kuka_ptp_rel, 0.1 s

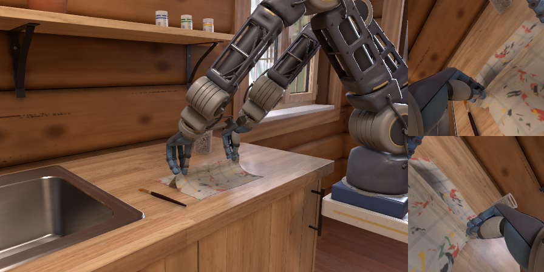R joints -49 34 14 103 -65 45 111, 551 287 49, 0 0 -100, 100 -3 0, 0, tips 12 33 105, 19 43 106, 4 42 106, -11 38 102. L joints 60 28 6 113 61 31 -109, 557 471 49, 0 0 -100, -100 4 0, 0, tips 12 -33 106, 18 -44 106, 3 -41 107, -11 -38 102. Torso joints 534. Camera -30 964 292, 70 -68 -20, -70 -72 0

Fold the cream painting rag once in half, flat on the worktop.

R: PTP_REL {A1 0.04, A2 -0.07, A3 0.09, A4 -0.16, A5 0.19, A6 0.15, A7 -0.27}
L: PTP_REL {A1 -0.09, A2 -0.07, A3 -0.22, A4 -0.29, A5 -0.38, A6 0.30, A7 0.44}
